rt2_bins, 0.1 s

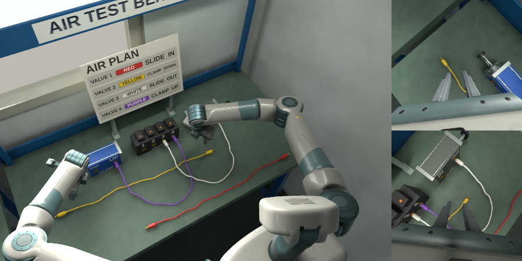R 660 -171 974, 14 -23 -96, -87 -49 -1, 36. L 684 405 975, 15 23 -96, 84 -54 0, 36. Base. Camera -8 328 2235, 47 -33 -82, -50 -86 5

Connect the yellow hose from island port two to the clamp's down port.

0 125 124 124 128 127 115 183 126 138 125 128 128 141 187 128 128 128
